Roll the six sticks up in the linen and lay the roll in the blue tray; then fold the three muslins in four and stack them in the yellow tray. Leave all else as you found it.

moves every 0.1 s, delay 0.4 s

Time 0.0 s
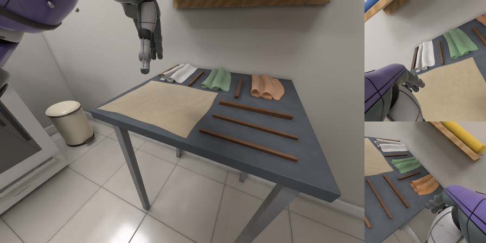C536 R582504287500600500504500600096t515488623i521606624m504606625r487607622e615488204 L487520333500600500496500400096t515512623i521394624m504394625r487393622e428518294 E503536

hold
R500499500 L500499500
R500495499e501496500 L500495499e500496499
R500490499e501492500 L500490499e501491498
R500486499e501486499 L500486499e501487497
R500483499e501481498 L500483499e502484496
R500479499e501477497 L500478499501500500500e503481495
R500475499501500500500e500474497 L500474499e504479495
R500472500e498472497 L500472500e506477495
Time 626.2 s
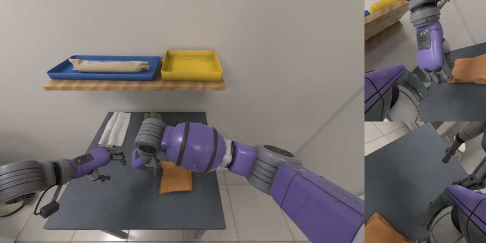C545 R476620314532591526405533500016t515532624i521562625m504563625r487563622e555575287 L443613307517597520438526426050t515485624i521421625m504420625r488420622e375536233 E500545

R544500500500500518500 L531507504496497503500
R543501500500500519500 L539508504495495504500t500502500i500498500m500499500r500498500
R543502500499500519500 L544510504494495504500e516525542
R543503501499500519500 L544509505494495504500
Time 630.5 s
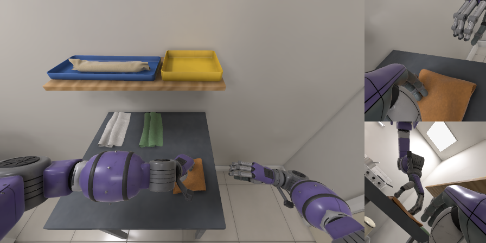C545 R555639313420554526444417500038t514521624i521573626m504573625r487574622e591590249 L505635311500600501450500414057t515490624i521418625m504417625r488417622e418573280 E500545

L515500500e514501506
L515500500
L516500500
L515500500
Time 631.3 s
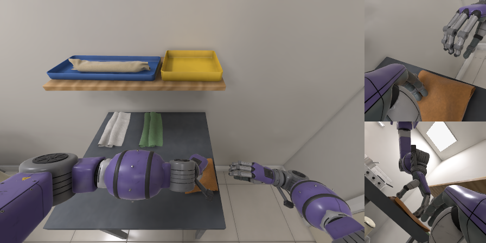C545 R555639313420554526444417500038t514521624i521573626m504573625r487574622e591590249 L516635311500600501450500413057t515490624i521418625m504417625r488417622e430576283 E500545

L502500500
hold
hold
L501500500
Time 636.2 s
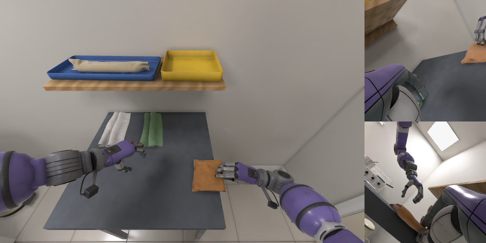C545 R538636312420554526444417500001t515537625i521553627m504552626r487549622e590593241 L458617316517597519438526426051t515486624i521421625m504421625r488420622e380545249 E500545

Rt503530488
R500501500
hold
hold
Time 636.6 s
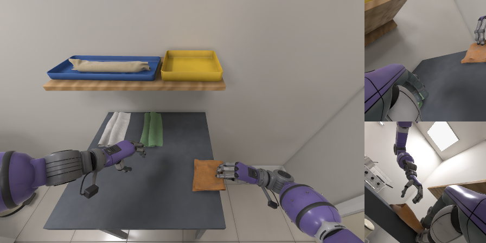C545 R538636312420554526444417500000t515537626i522551626m504551626r487547622e590593241 L458617317517597519438526426051t515486624i521421625m504421625r488420622e380546249 E500545

hold
R500498500
R499496501500500501500
R499493501500500502500
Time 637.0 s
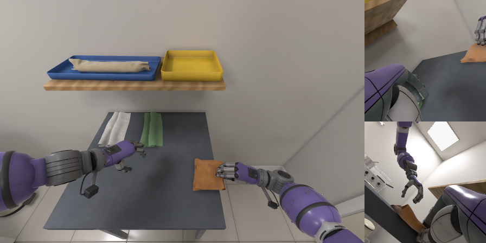C545 R538637312420554526444417500000t514538626i517552626m504550626r487547622e590593241 L458617316517597519438526426051t515486624i521421625m504421625r488420622e380546249 E500545

R498491501500500502500
R497488500500500502500t504529488
R495485500500500503500
R493481500500500503500
R492479501500500502500
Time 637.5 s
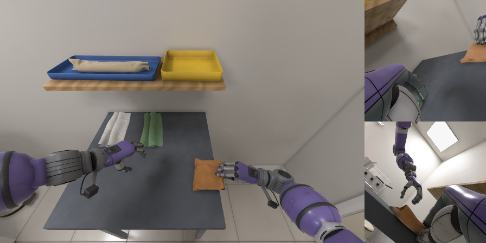C545 R538635312419553526445416500000t514538626i517552626m504550626r487547622e590593241 L458617316517597519438526426051t515486624i521421625m504421625r488420622e380546249 E500545

R491477501500500503500
R490478501500500503500
R490478502500500503500e499502495
R491478502e499502495
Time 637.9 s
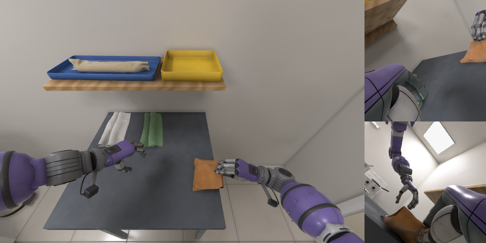C545 R536629313418550526448414500000t514538626i517552626m504550626r487547622e592593239 L458617316517597519438526426051t515486624i521421625m504421625r488420622e380546249 E500545

R492477501500500502500e501500496
R493474501e505497497
R494473502500500502500e507495498
R495471502
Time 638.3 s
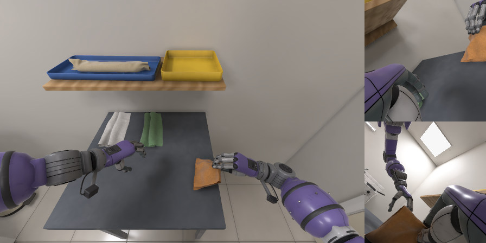C545 R532619313416547526451413500000t514538626i517552626m504550626r487547622e593593236 L458617316517597519438526426051t515486624i521421625m504421625r488420622e380546249 E500545

R495470502
R496470502
R496471502
R496471502
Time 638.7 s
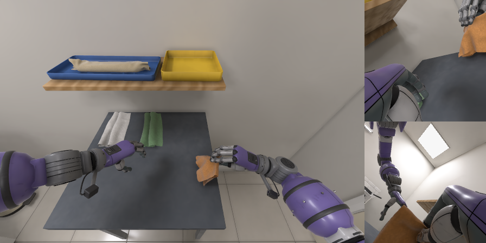C545 R529610314415546526452412500000t514538626i517552626m504550626r487547622e594592235 L458617316517597519438526426051t515486624i521421625m504421625r488420622e380546249 E500545

R497476502
R498483501
R498491501
R499497500e504497502
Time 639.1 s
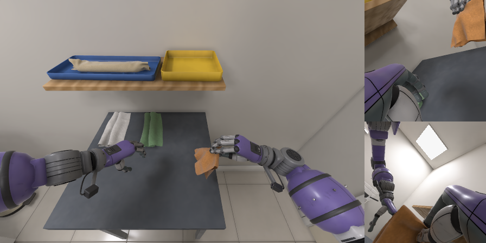C545 R527596315415545526453412501000t514538626i517552626m504550626r487547622e598589235 L458617316517597519438526426051t515486624i521421625m504421625r488420622e380545249 E500545

Re503497501
hold
R500500500
hold
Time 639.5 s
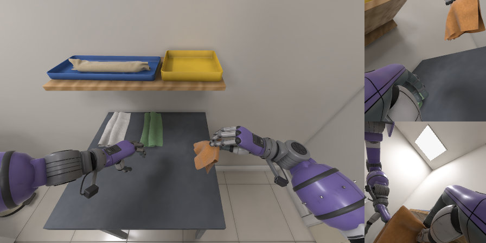C545 R526589315415545526453412501000t514538626i517552626m504550626r487547622e599588236 L458617316517597519438526426051t515486624i521421625m504421625r488420622e380545249 E500545

hold
hold
hold
hold
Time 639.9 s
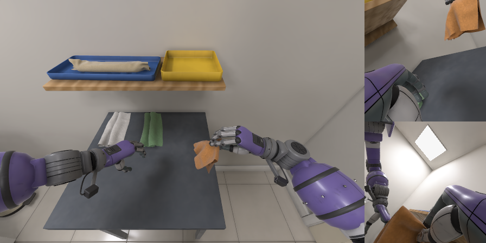C545 R526589315415545526453411500000t514538626i517552626m504550626r487547622e600587236 L458617317517597519438526426051t515486624i521421625m504421625r488420622e380546249 E500545

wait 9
Re498502499
Re491509498
Re483515496
Re479517496
R499498500500501499500e480514496
R498495501497503498500e489508496
R497490502494506497500e500501495
R496485504491509496500
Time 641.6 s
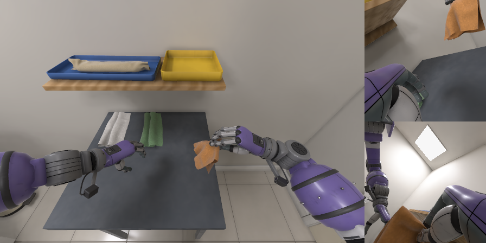C545 R526588315415545526454411500000t514538626i517552626m504550626r487547622e597590235 L458617316517597519437526426051t515486624i521421625m504421625r488420622e380545249 E500545

R494480504489511495500
R493479504488512494500
R493478504488513494500
R493479505488513494500
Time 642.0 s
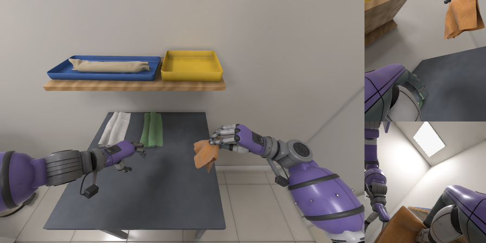C545 R525587316417548528451413506000t514538626i517552626m504550626r487547622e592594233 L458617316517597519438526426051t515486624i521421625m504421625r488420622e380546249 E500545

R493479505488513494500
R493479504489512495500
R493478503489511496500
R492478504489511495500
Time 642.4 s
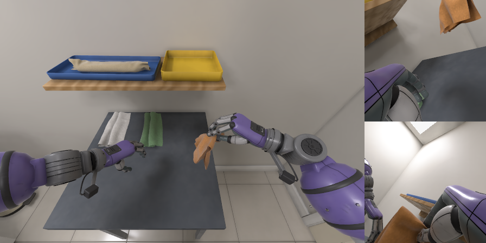C545 R523579318427560532447420529000t514538626i517552626m504550626r487547622e601586233 L458617316517597519438526426051t515486624i521421625m504421625r488420622e380545249 E500545

R492479505489513494500
R494479507490514494500
R494479507492514494500
R494480507495514493500
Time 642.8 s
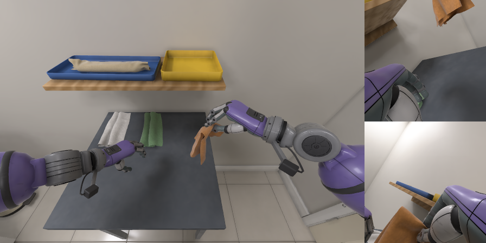C545 R520570319437571532448431550000t514538626i517552626m504550626r487547622e613570241 L458617316517597519438526426051t515486624i521421625m504421625r488420622e380545249 E500545

R493480507497515492500
R493480507498515491500
R493481507498514491500
R493481507498514491500
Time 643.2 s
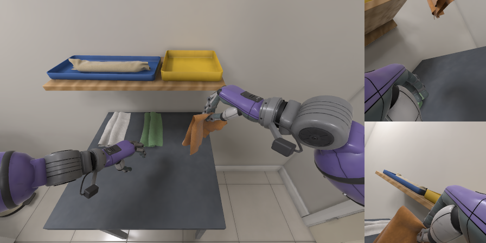C545 R518562322450580532454444568000t514538626i517552626m504550626r487547622e607573252 L458617316517597519438526426051t515486624i521421625m504421625r488420622e380545249 E500545

R493481507498514491500
R493481507498514491500
R493481507498514491500
R493481507498514490500
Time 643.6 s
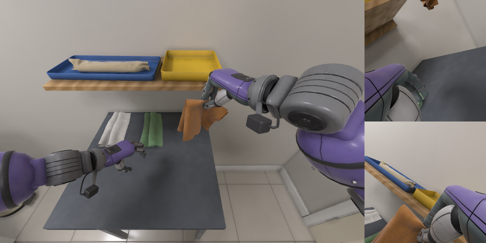C545 R516554325467587538463451579000t514538626i517552626m504550626r487547622e597571269 L458617316517597519438526426051t515486624i521421625m504421625r488420622e380545249 E500545

R492481507498514490500e471463530
R491481507498514491500e480450525
R492481508498514491500e493430519
R493481508498514491500e498417512
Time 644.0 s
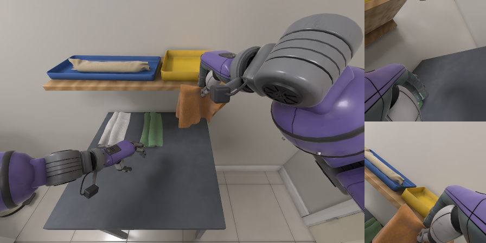C545 R513546328486591540475458587000t514538626i517552626m504550626r487547622e584562286 L458617316517597519438526426051t515486624i521421625m504421625r488420622e380545249 E500545

R495482508498514492500e496420504 L500500500
R496484506498511494500e489441500
R497489504499508495500e490460498
R498495502
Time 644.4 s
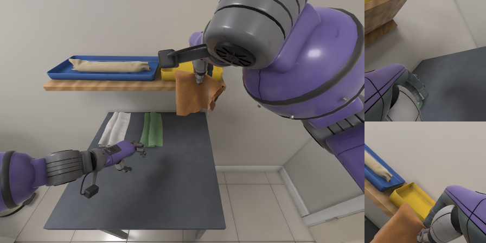C545 R511539331506592538487463592000t514538626i517552626m504550626r487547622e575541297 L458617317517597519438526426051t515486624i521421625m504421625r488420622e380546249 E500545

R499497501
hold
hold
R500500500
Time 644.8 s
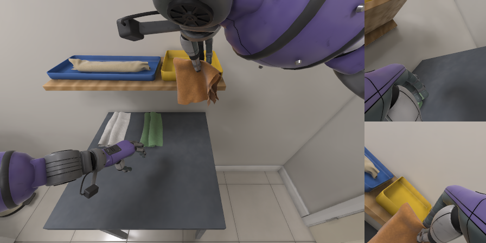C545 R510533334522592533500466594000t514538626i517552626m504550626r487547622e572516297 L458617316517597519437526426051t515486624i521421625m504421625r488420622e380545249 E500545

hold
R500500501
R500500504499500500500e500496499
R500500508498501500500e501492498
R500500513497501500500e502489498
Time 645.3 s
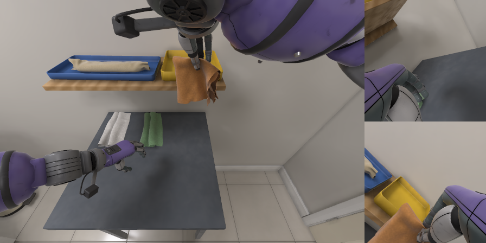C545 R509532334522592533500466594000t514538626i517552626m504550626r487547622e572514297 L458617316517597519438526426051t515486624i521421625m504421625r488420622e380545249 E500545

R500501516496500500500e502488496
R500502518496499500500e502485495
R500500518496500500500e501484495
R501500517496500500500e499489497
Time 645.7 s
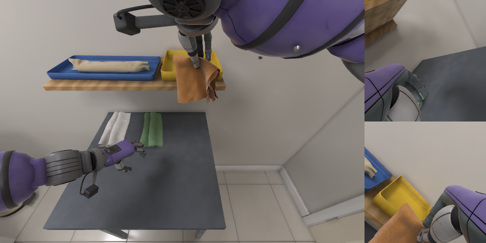C545 R509532336523592532501467595000t514538626i517552626m504550626r487547622e572513297 L458617317517597519438526426051t515486624i521421625m504421625r488420622e380545249 E500545

R500500517496500501500e497494499
R500501517496500501500
R500502518496500500500
R500500517497499500500
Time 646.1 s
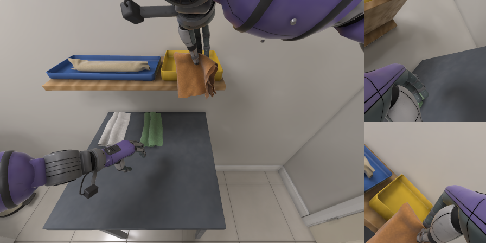C545 R509532342523594527500473596000t514538626i517552626m504550626r487547622e572507295 L458617316517597519437526426051t515486624i521421625m504421625r488420622e380545249 E500545

R499501517497499500500
R500502518497500500500
R500504518497500500500
R500505518497500500500
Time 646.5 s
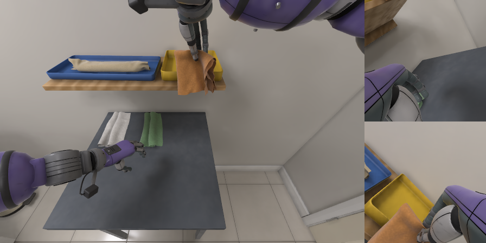C545 R509533350523595520501479598000t514538626i517552626m504550626r487547622e570505295 L458617316517597519438526426051t515486624i521421625m504421625r488420622e380545249 E500545

R500505518497500500500
R500506518498500500500
R500506518498500500500
R500506518498500500500
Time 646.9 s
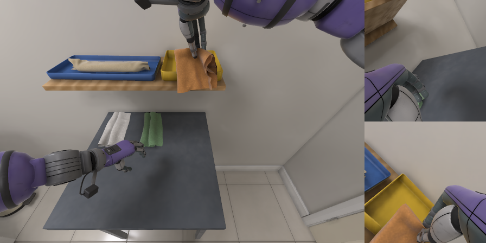C545 R509534357523596516500484599000t514538626i517552626m504550626r487547622e567507297 L458617316517597519438526426051t515486624i521421625m504421625r488420622e380545249 E500545

R500506518497500500500
R500506518497500500500
R500506518498500500500
R500506518498500500500
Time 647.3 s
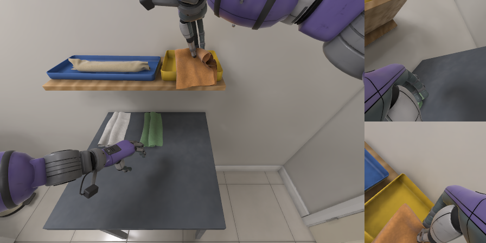C545 R510536364523597512500488599000t514539626i517552626m504550626r487547622e563509298 L458617316517597519438526426051t515486624i521421625m504421625r488420622e380545249 E500545

R500507517498500500500
R500507516498500501500e486501502
R500508515498500501500e487501501
R500507515
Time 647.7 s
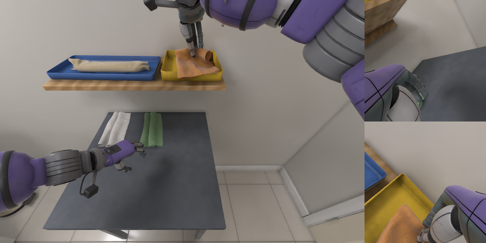C545 R510539372523597507500492600000t514539626i517552626m504550626r487547622e558510299 L458617316517597519438526426051t515486624i521421625m504421625r488420622e380545249 E500545

R500509515498500501500
R500508516498500501500
R499508516498500501500
R499506513
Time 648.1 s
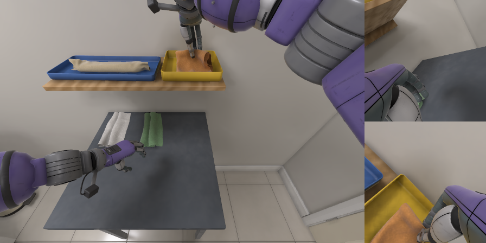C545 R510542379522598503500496600000t514539626i517552626m504550626r487547622e552511300 L458617317517597519438526426051t515486624i521421625m504421625r488420622e380545249 E500545

R500507511499500501500
R501506509
R501506508500500501500
R500506507501500501500
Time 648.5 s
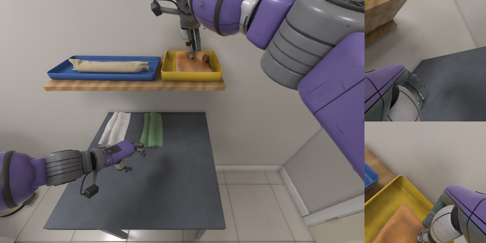C545 R510545385520598501500499600000t514539626i517552626m504550626r487547622e543513300 L458617317517597519438526426051t515486624i521421625m504421625r488420622e380546249 E500545

R499506507501500502500
R500504506
R500503504
hold
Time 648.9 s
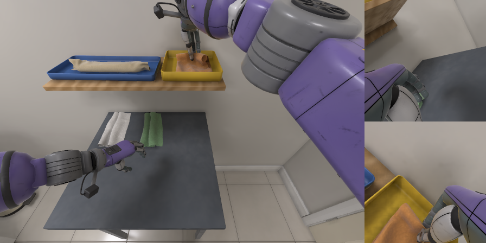C545 R510548389519598499500501600000t514539626i517552626m504550626r487547622e536514300 L458617317517597519438526426051t515486624i521421625m504421625r488420622e380546249 E500545

hold
hold
hold
R500500502502500500500t503527489i503482493m500493496
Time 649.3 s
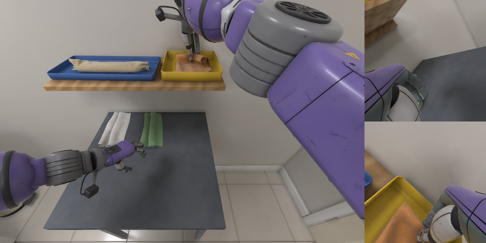C545 R510550391517598500500500600000t514539626i517552626m504550626r487547622e531515299 L458617317517597519438526426051t515486624i521421625m504421625r488420622e380546249 E500545

R500500503503500500500t502517493i503489496m500500498r500505500
R500500503503500500500t501500498i504505500m500510500r500512500
R500500502502500500500t500491499i503510501m501510499r500515500
R500500501502500500500t500490499i502513499m500513500r501510500
R500500501m500507500r500507500
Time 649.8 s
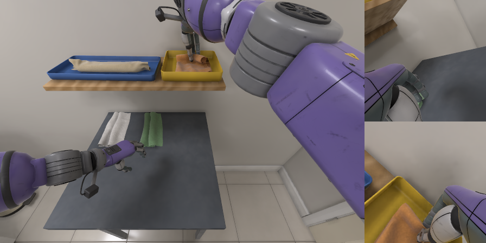C545 R510550392518598501500499600000t514539626i516552626m504550626r487547622e532516299 L458617317517597519438526426051t515486624i521421625m504421625r488420622e380546249 E500545

R501501502501500500500t500497500i501504499
R500500502502500501500r500502500
R500497502503500501500
R501493502503500502500
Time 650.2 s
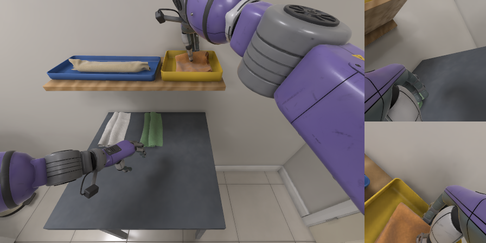C545 R509550393518598505500495600014t515532624i520561626m504561625r487561622e536516300 L458617317517597519438526426051t515486624i521421625m504421625r488420622e380546249 E500545

R501491503503499503500
R500491503503499504500
R500491503503500504500
R501490502503500503500
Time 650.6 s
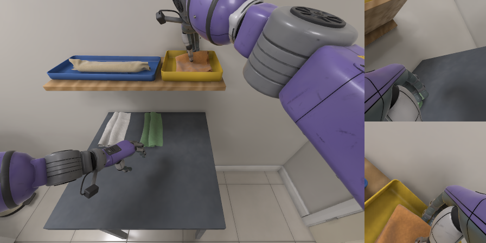C545 R510550393517598507501493600021t515529624i521565625m504564625r487565622e538517300 L458617317517597519438526426051t515486624i521421625m504421625r488420622e380546249 E500545

R501486499504499505500
R501482494505499506500
R502479490505499507500e531492500
R502480489504498508500
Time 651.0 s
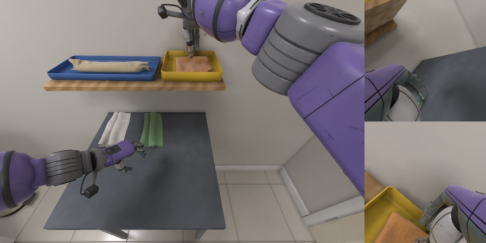C545 R509546395513599511500488599021t515529624i521565625m504564625r488565622e541516301 L458617317517597519438526426051t515486624i521421625m504421625r488420622e380546249 E500545

R504483486503497508500
R507487482502495508500
R510488480502494508500
R511489480502494508500
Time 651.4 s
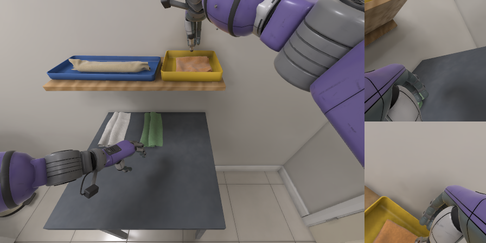C545 R510539393504598519500481598021t515529624i521565625m504564625r488565622e551514301 L458617317517597519438526426051t515486624i521421625m504421625r488420622e380546249 E500545

R510489480501494508500
R509489481501494507500
R505493488501496505500
hold
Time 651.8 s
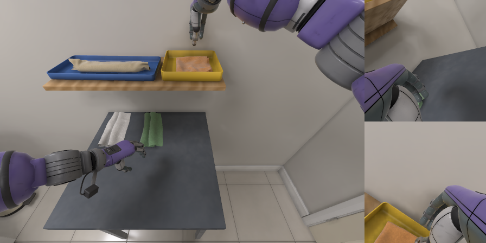C545 R512532386492597523497477597021t515529624i521565625m504564625r488565622e567514299 L458617317517597519438526426051t515486624i521421625m504421625r488420622e380545249 E500545

hold
R499500500499500500500
R500500500
B499500500
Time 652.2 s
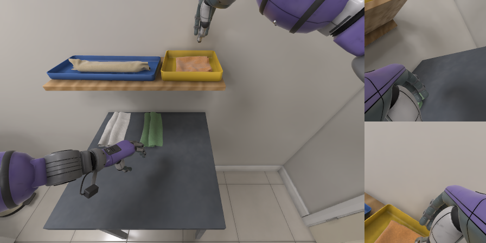C545 R515528379481595525492473596021t515529624i521565625m504564625r488565622e578516295 L458617317517597519438526426051t515486624i521421625m504421625r488420622e380545249 E500545

B490502500
B476506499
B463510499
B458511499
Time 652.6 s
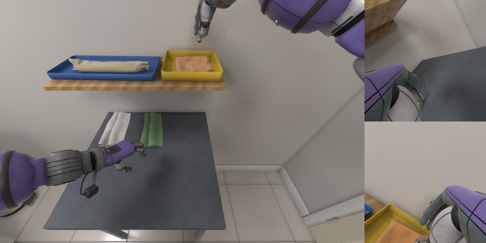C545 R515528379480595524492474596021t515529624i521565625m504564625r488565622e578516295 L458617316517597519438526426051t515486624i521421625m504421625r488420622e380545249 E500545

B465509499
B479505499
hold
hold
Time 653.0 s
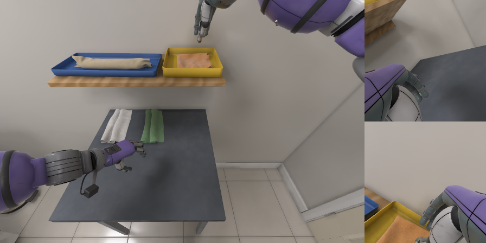C545 R514530377480595523491475596021t515529624i521565625m504564625r488565622e578516293 L458618313516597519438525426051t515486624i521421625m504421625r488420622e380546245 E500545

L500501502500500500500
hold
hold
hold
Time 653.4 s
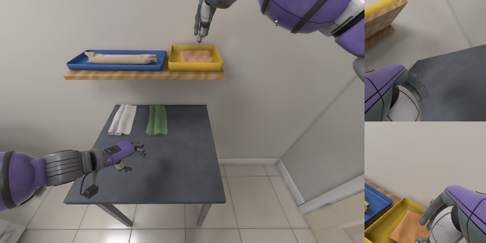C545 R517529379480595524491474596021t515529624i521565625m504564625r488565622e581517296 L461618316517597520438526426051t515486624i521421625m504421625r488420622e383547248 E500545

hold
R504504492501499502500 L502501506499497502500
R509507480502497504500 L504502512498493503500
R517512469503495506500 L508503520498489505500
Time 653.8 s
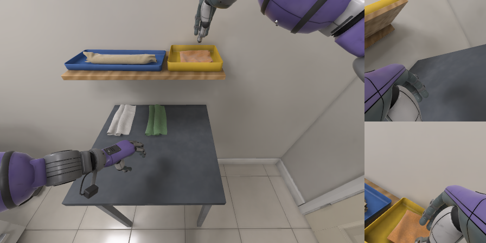C545 R515528380480595524491474596021t515529624i521565625m504564625r488565622e578515297 L458616318517597520438526426051t515486624i521421625m504421625r488420622e380545250 E500545

R521515461504494507500 L510504526497486507500t500501500i500498500m500498500r500498500
R523518457504493508500 L511504528497485507500
R522519457504493508500e547519462 L510504529497485507500
R519524461503493505500 L510504529497485508500
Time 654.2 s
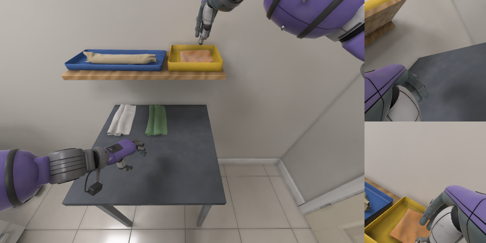C545 R516529377478594525490473596021t515529624i521565625m504564625r488565622e584518295 L459617320514597519441524423051t515486624i521421625m504421625r488420622e382546252 E500545

R516530467502492501500 L511504529497484508500
R513538475501492496500 L510505528497484508500
R511543479501493492500 L510504530497484508500t500503500i500497500m500498500r500498500e533508533
R509546482501493490500 L510504529497485508500t500504500m500497500r500497500
